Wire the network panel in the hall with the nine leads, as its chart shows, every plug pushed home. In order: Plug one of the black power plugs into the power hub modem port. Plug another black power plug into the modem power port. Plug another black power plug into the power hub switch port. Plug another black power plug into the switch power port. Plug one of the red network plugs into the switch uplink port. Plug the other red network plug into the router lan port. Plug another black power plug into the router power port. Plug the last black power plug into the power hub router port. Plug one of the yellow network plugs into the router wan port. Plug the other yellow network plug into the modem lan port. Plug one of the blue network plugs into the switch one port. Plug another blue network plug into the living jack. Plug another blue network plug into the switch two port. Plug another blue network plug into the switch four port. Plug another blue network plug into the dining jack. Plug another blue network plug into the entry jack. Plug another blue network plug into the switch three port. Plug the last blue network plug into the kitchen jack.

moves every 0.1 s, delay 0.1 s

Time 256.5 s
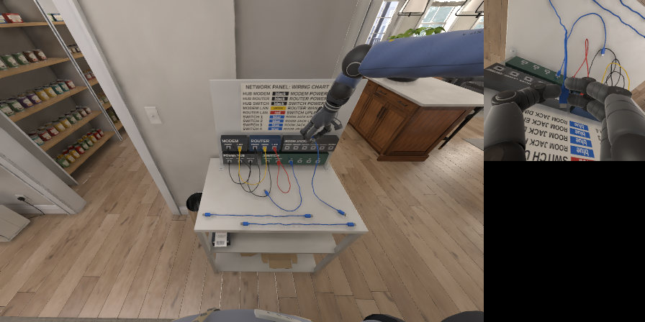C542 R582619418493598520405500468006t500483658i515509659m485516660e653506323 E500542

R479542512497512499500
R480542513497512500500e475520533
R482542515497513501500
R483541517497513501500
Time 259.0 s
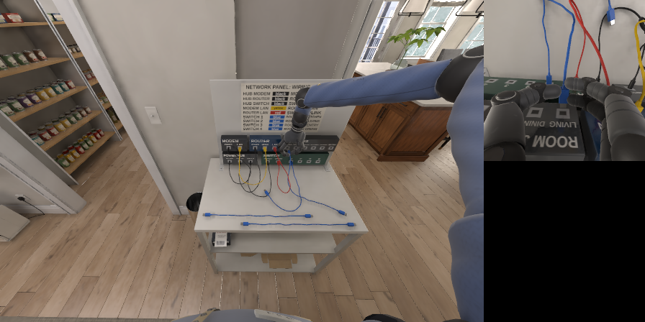C542 R569655439498600509400498500007t500483658i515509660m485516660e630526350 E500542

R499499508t500514492e495509505
R499497507i500488494e494506505
R499498504m500488494
hold
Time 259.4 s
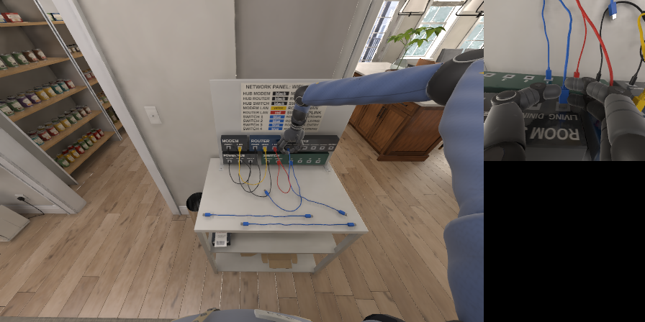C542 R569655443498600509400498499007t500483659i515510660m485516660e628529351 E500542

Ri500489494
hold
hold
R499498503
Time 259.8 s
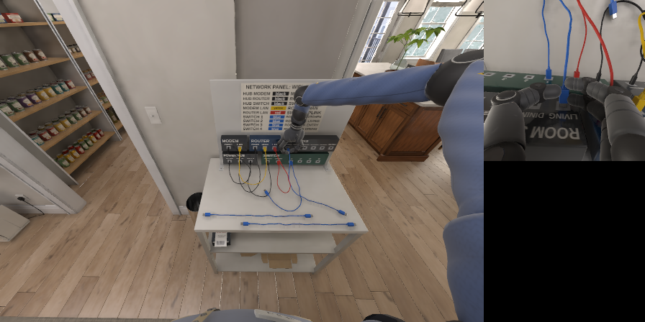C542 R569655443498600509400498499007t500483659i515510660m485516660e628529352 E500542

R499498505
R498499506
R498499506
R499499508
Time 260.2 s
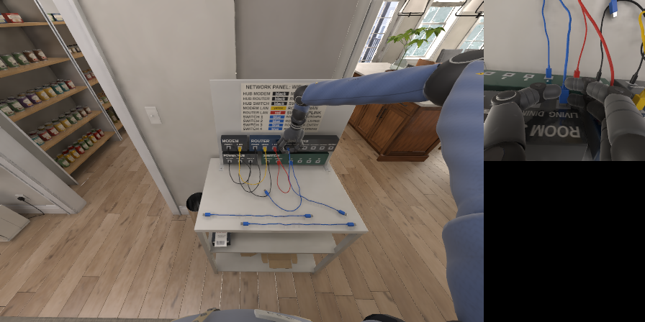C542 R569655445498600509400498499007t500483659i515510660m485516660e627529353 E500542

R499499509
R499499510
R499500508
hold
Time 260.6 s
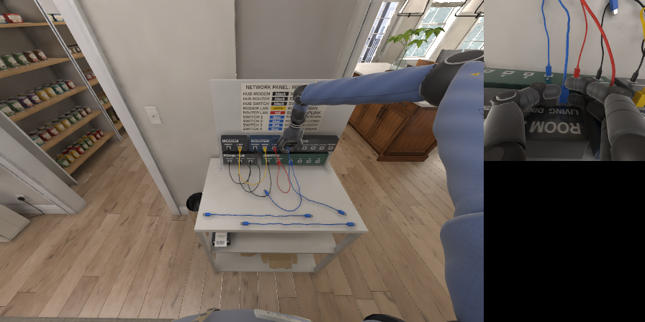C542 R569655447498600509400498499007t500483658i515510660m485516660e626530354 E500542

hold
R499499502
R499499498t500513493
R500500497t500509495i500494496m500492496
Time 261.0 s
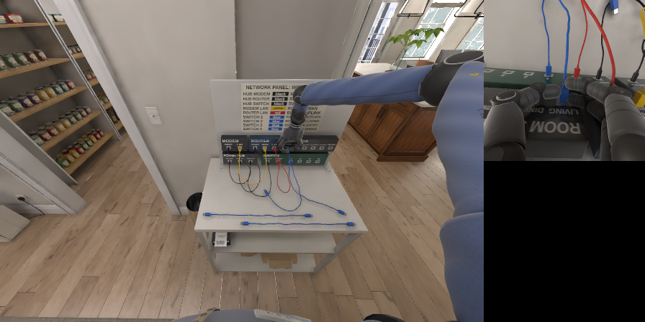C542 R569655447498600509400498499007t500483658i515510660m485516660e626530354 E500542

Rt500502498i500503499m500499499
R499499498t500497500i500509500m500503500
Rt500496500i500509500m500503500
Rt500496501i500508501m500503500
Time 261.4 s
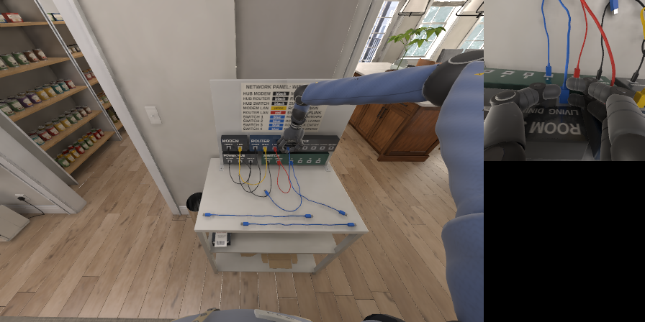C542 R569655445498600509400498499010t500482658i515513659m485517660e627530352 E500542

Ri500503500
Rt500499500i500501500m500502500
R499497498m500501500
R499492495m500499500
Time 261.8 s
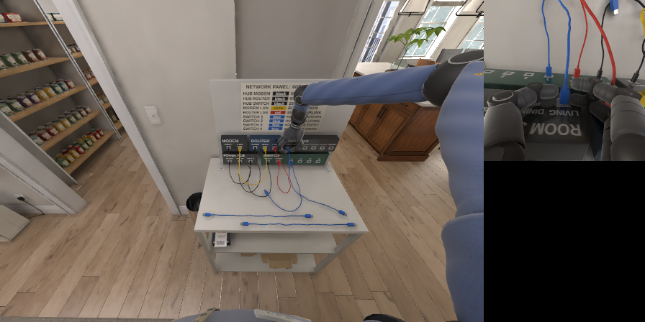C542 R569655445498600509400498499019t500479659i515520660m485520660e627530352 E500542

R499487491t500498500i500502500m500501500
R502486482500502500500
R506490474500505500500e517496488
R512496471500510500500m500501500e519499487
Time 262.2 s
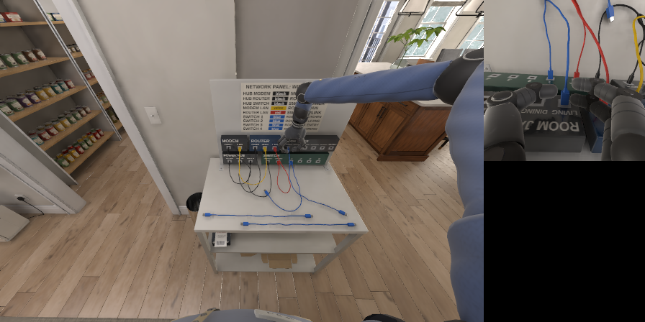C542 R571651438498600509400498503022t500477658i515521660m485521660e633526347 E500542

R516501472499515500500
R519506475499518500500
R520509476499519500500
R521510476499519499500
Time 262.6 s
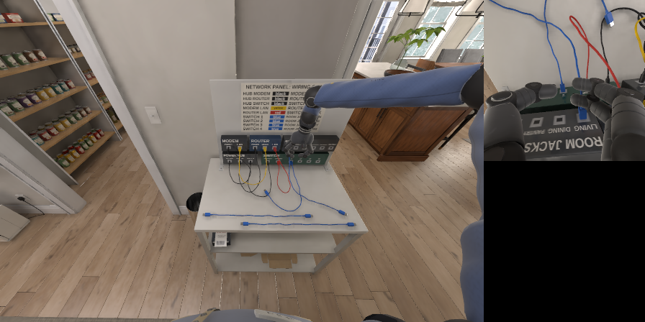C542 R579653427500600509404498528022t500477658i515522660m485522660e643529341 E500542

R521509476500518499500
R520509476500518500500e518508486
R521509476500518500500
R521509476499518499500
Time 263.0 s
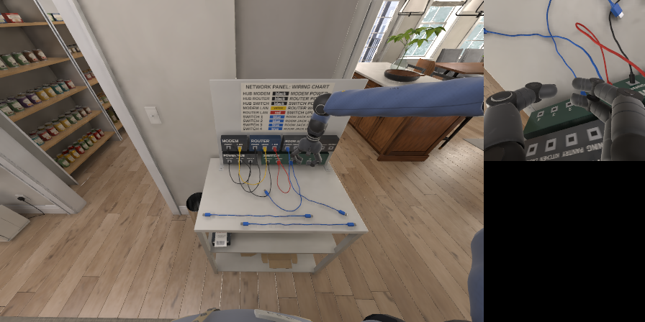C542 R587658419503600509414498550022t500477658i515522660m485522660e649531336 E500542

R522510476499519499500
R521510477500519500500
R521509477500518500500
R521509476499518500500
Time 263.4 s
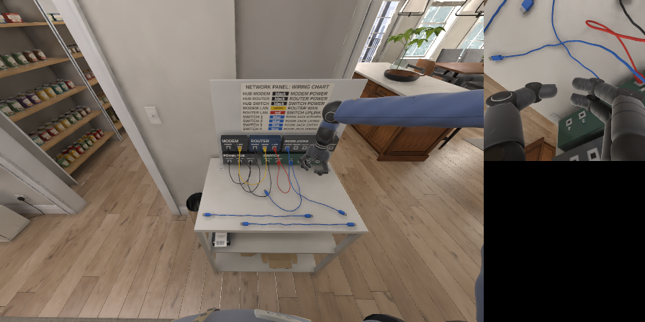C542 R598663408505600507434498575022t500477658i515522660m485522660e659537326 E500542

R520509477499518500500e514508485
R521510477500518499500e514506484
R521509477500518499500
R521509476499519500500
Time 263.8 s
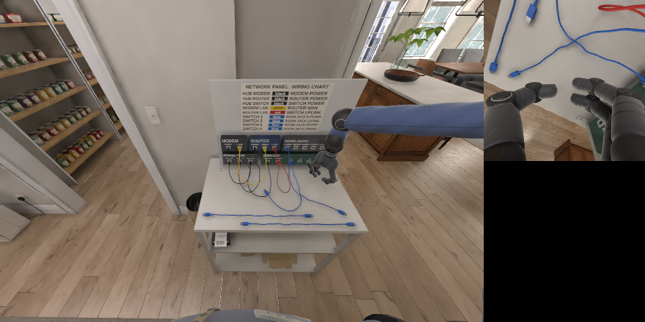C542 R608668398507600505456499590022t500477658i515522660m485522660e666539319 E500542

R521509477499519500500
R521509477500518500500
R521510477500518500500
R521510476500519500500
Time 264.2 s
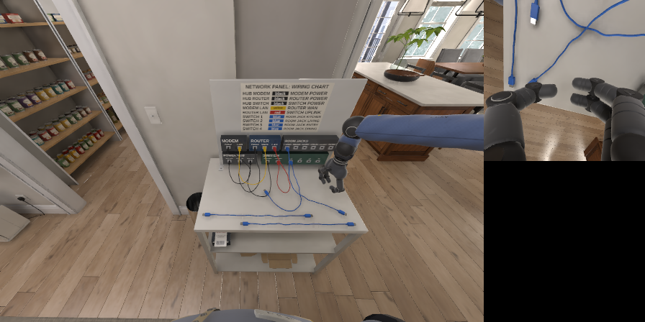C542 R617673388507600502484499599022t500477658i515522660m485522660e673544310 E500542

R521509477500518499500e512506481
R522509477499518499500
R521509477499518500500
R521510476500519500500
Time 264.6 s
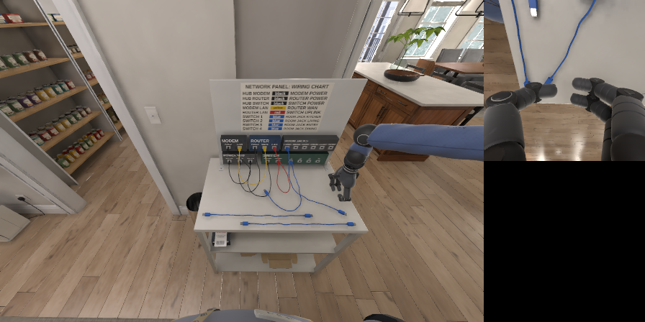C542 R627677379508600499511500599022t500477658i515522660m485522660e679547301 E500542

R521510477500519500500
R521512477500518500500
R519513479500517500500
R514515484500513500500e506506487
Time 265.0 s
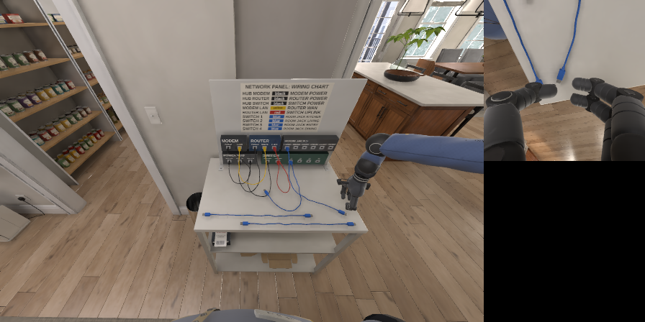C542 R636683370507600497538500592022t500477658i515522660m485522660e684551291 E500542

R509515489500508500500
R503509494500504499500
hold
R499498500500500500500
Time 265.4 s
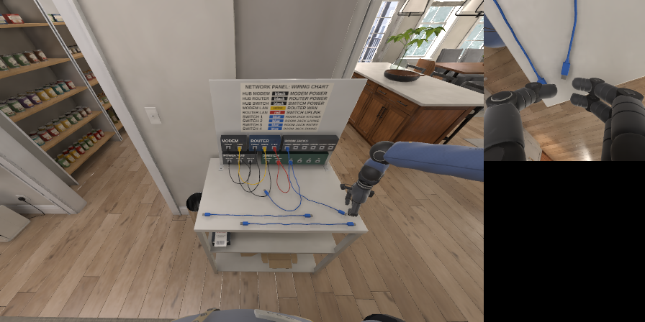C542 R639688367507600497545500589022t500477658i515522660m485522660e684552289 E500542

hold
R499498499
R498499499
R494503501500501500500
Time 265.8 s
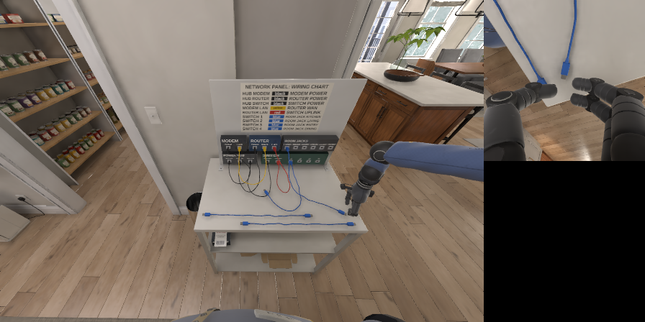C542 R639688367507600496545500589022t500477658i515522660m485522660e684552289 E500542

R490509504500503500500
R487514506500504499500
R487517506500504499500
R489517504501503500500
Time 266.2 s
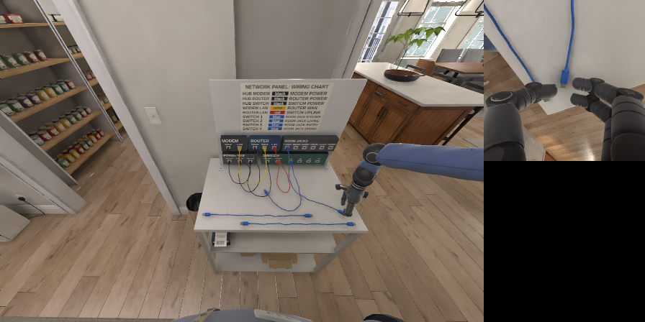C542 R635693369507600496549500587022t500477658i515522660m485522660e682554294 E500542

R492515502501502500500
R496512500e499515501
R498511499
R500510498
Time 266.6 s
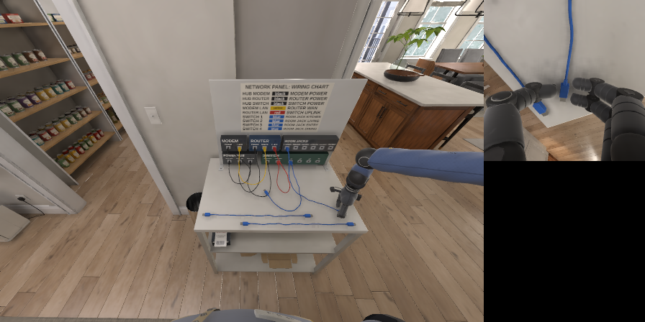C542 R633701370507600496551500586022t500477658i515522660m485522660e680560298 E500542

R499507500
R499503499
hold
hold
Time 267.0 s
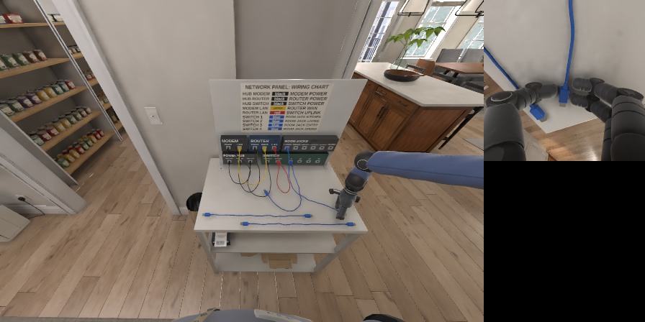C542 R633703370507600496551500586022t500477658i515521659m485522660e680561299 E500542

R499499499i500501501
R499500499
R499501499
R499498499i500501502
hold
Ri500501502
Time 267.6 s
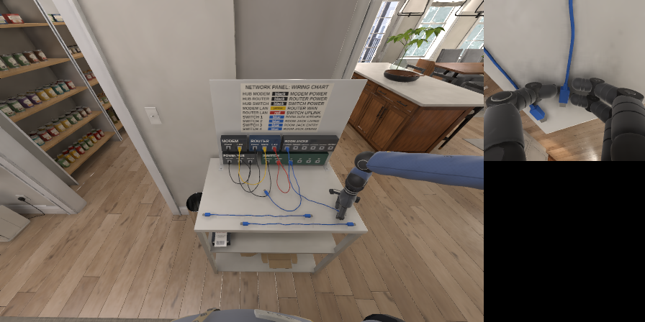C542 R633703370507600496551500586022t500477658i515521660m485522660e680561298 E500542

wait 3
Rt500503500i500497501m500497500
Rt500505500i500495500m500495500
Ri500495500m500495500
Rt500504500i500495500m500495500
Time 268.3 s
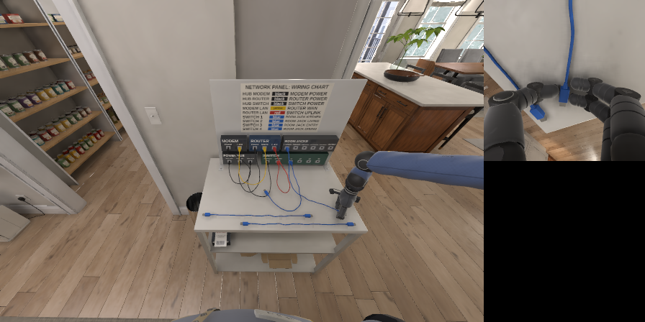C542 R633703370507600496551500586014t500481658i515517660m485518660e680561298 E500542

Rt500503500i500495500m500495500
R499499499t500498500i500495500m500500499
Ri500495500m500501499
R499500499i500495500
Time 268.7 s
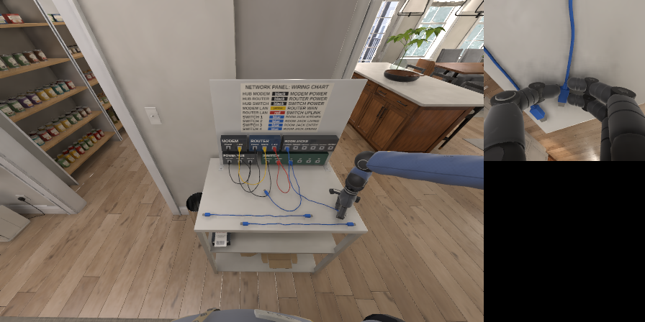C542 R633703370507600496551500586012t500480659i515512660m485517660e680561299 E500542

Ri500495500
hold
Rt500504499i500500499m500499500
Rt500506498i500499499m500496499
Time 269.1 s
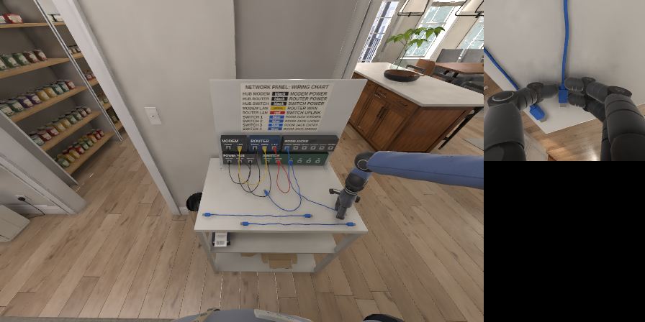C542 R633704370507600496551500586011t500479659i515509659m485517660e680561299 E500542

Rt500508497i500497498m500495498
hold
Rm500495498
hold
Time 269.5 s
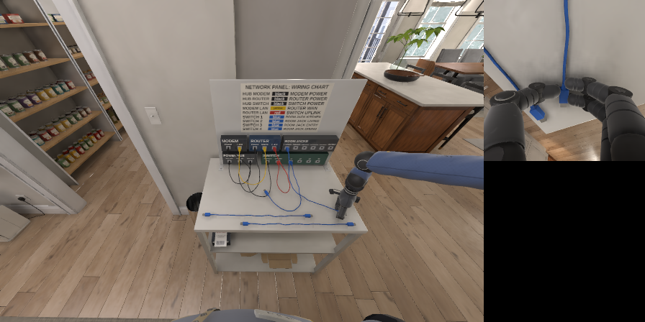C542 R633704370507600496551500586008t500482658i515510659m485516660e680561299 E500542

hold
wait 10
R499495499
R499490499t500509495i500493497m500492496
R497482501500499500500t500513493i500490495m500489495
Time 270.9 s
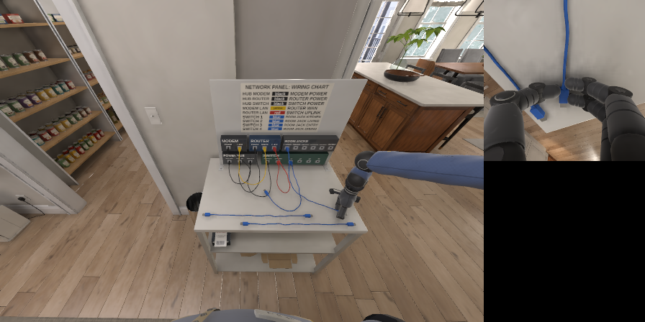C542 R633702370507600496551500586008t500482658i515510659m485516660e680560298 E500542

R495476504500496500500
R492477508500490500500
R490481513500484500500i500490495m500489495
R488487517500482499500t500513493e492493516
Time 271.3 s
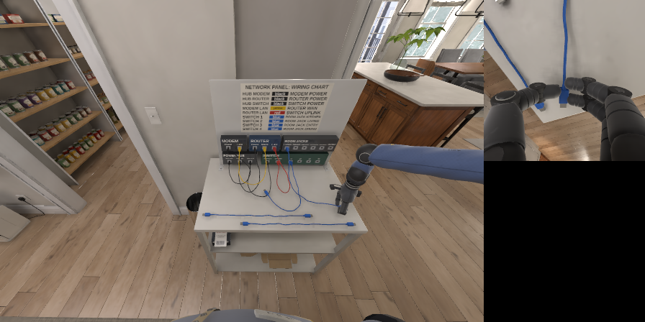C542 R631694373507600498542499591007t500483658i515509659m485516660e680558298 E500542

R487491518500481499500e490494518
R486493519500481500500e490496518
R486494518500482500500
R486495518501482500500
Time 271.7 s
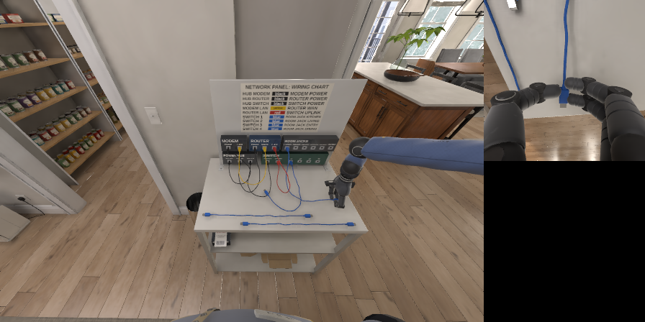C542 R625691382508600500511499599007t500483658i515509659m485516660e676555306 E500542

R486494518501481500500
R487494519501481499500
R486494519501482500500
R486495519501481500500e489496516
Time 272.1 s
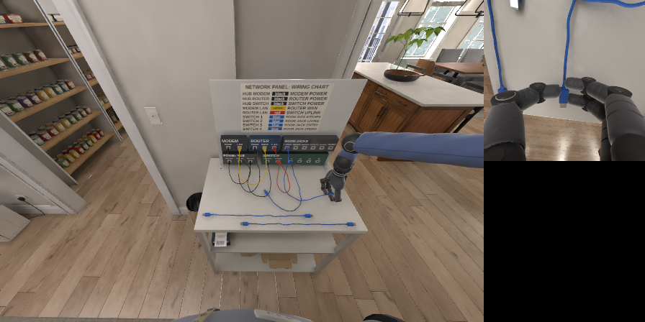C542 R619689391508600503483498599007t500483658i515509659m485516660e672554313 E500542

R486494519501481500500
R486494519501481500500
R486495518501482500500
R486494519501482500500
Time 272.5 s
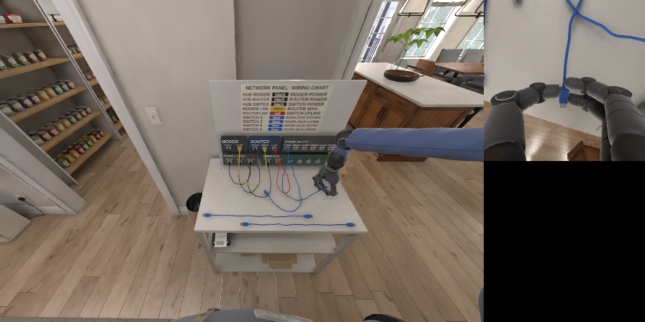C542 R613688400507600506456497590007t500483658i515509659m485516660e667553319 E500542

R486494519501481500500e489496514
R486494519501481501500e489494513
R486494519501481501500e490497512
R486494519501481500500e489499513
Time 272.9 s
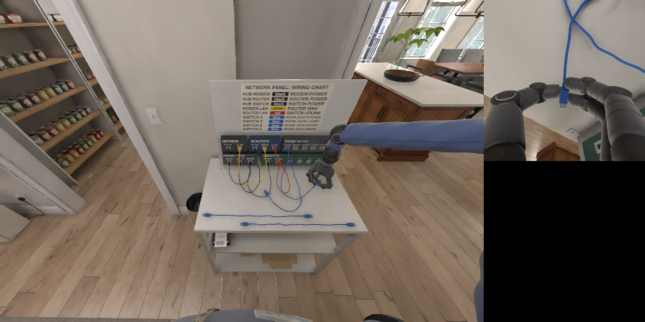C542 R609686407504600508435496576007t500483658i515509659m485516660e664549323 E500542

R487493519501482500500
R487495518501482501500
R487494519501482501500
R487494519501481500500
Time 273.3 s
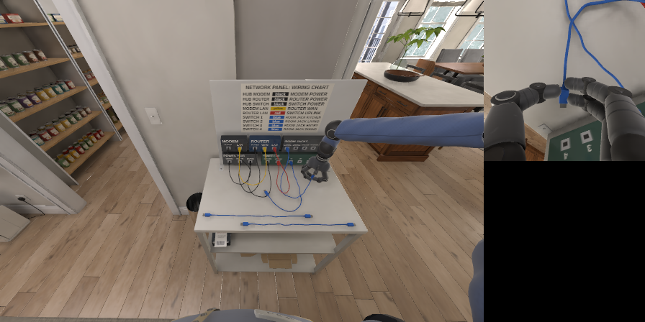C542 R602684417501599510415495552007t500483658i515509659m485516660e658549330 E500542

R486495519501481500500e484497516
R487496519501482501500e483496516
R487496520501481501500e483499516
R490497521501481500500
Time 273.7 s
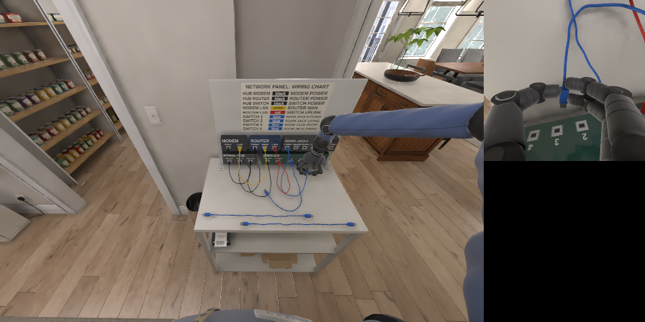C542 R598682425497599511404495529007t500483658i515509659m485516660e653545335 E500542

R492499522501482501500
R495503519500487501500
R497504517501492500500
R498502510
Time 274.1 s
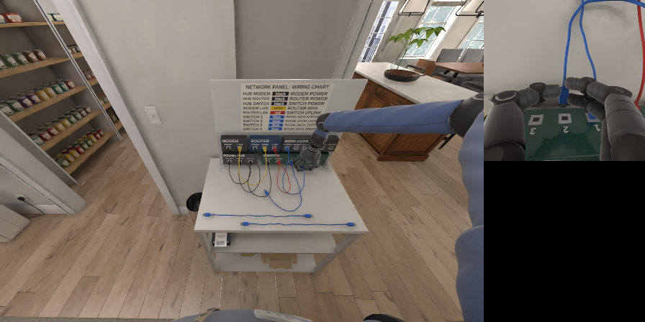C542 R595684435494599510400494505007t500483658i515509659m485516660e646546341 E500542

hold
R499498498500500500500
R499498498
hold
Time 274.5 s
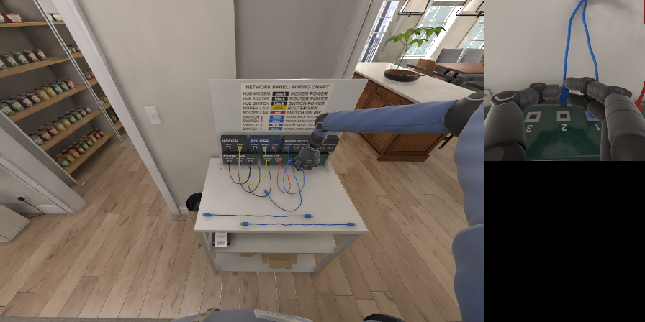C542 R595684436494599510400494504007t500483658i515509659m485516660e645547342 E500542

R499498500
R499498505499498500500
R499498510497496500500
R498498512
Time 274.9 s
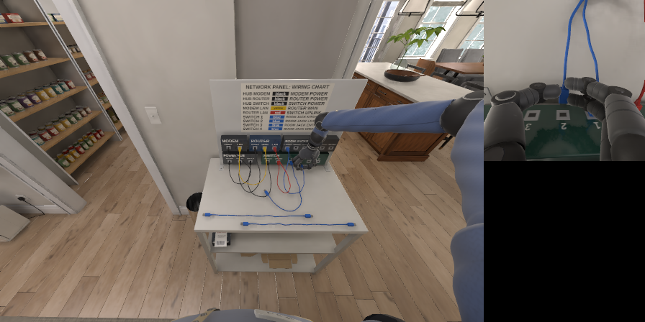C542 R595684439494599508400494501007t500483658i515509659m485516660e642547344 E500542

R498498510
R500498508
R500497507
R499497504
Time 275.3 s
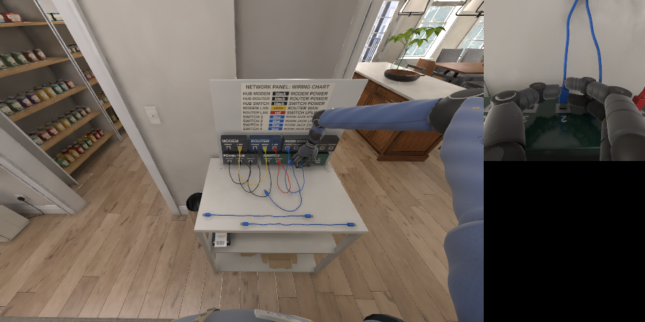C542 R595684442494600507400493500007t500483658i515509659m485516660e639548346 E500542

hold
hold
hold
R499498502
R499498504501499499500
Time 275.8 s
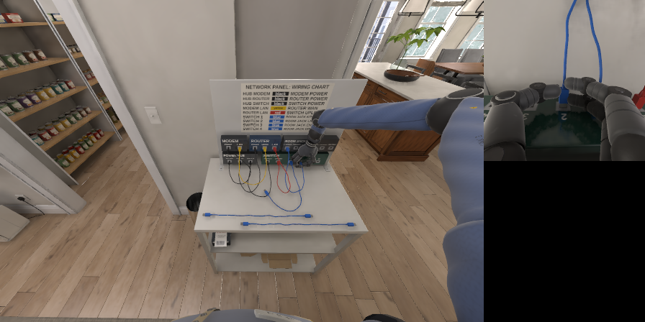C542 R595684443494600507400494500007t500483658i515509659m485516660e639548347 E500542

R499498506e492500506
R499499506
R499498508501500500500
R499499508
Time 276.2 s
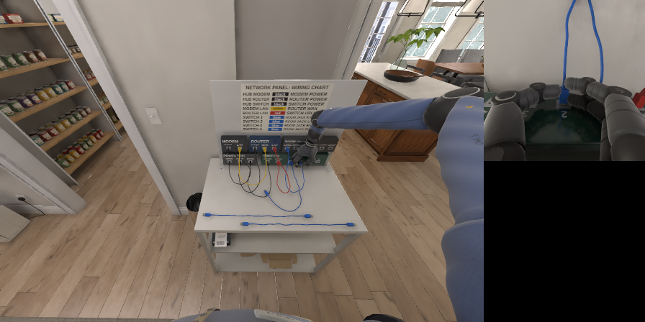C542 R595685445494600508400494499007t500483658i515509659m485516660e638548349 E500542

R499498510501500500500
R499499510501500500500
R499499508
R499499507501500500500
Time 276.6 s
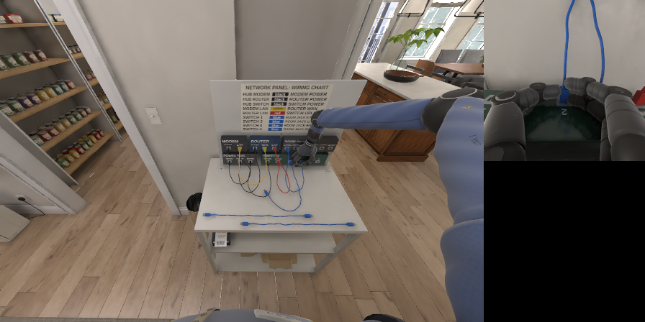C542 R595685447494599509400494499007t500483658i515509659m485516660e637548349 E500542

hold
hold
R499499502
R499499497
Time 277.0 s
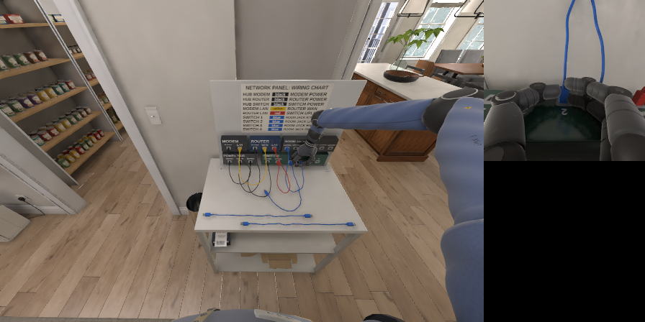C542 R595685447494599510400494499007t500483658i515509659m485516660e638548349 E500542

R500499497t500509495i500494497m500492496
Rt500502499i500503500m500499499
Rt500497500i500509501m500503500
Rt500496500i500510501m500504500
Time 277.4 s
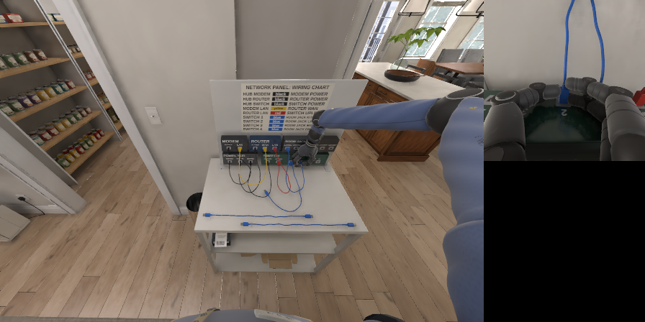C542 R595685445494599510400494499010t500482658i515512659m485517660e639548347 E500542

Ri500509501
Rt500498501i500504501
Ri500501500
R498497498i500499500m500501501
R498492495
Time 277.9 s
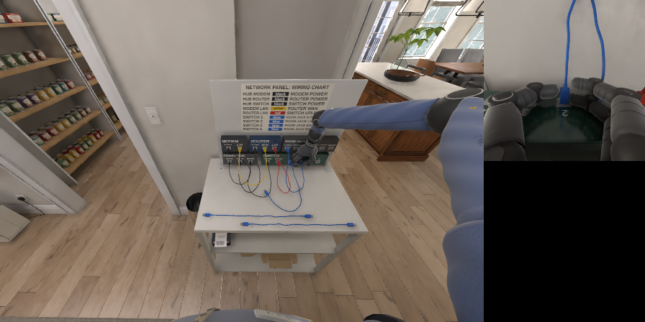C542 R595685445494599510400494499019t500479659i515520660m485519660e639548347 E500542

R499486491t500498500i500502500m500503501
R499484482500502500500i500502500
R499487473500505499500e514493488
R498492467500511499500e516495486
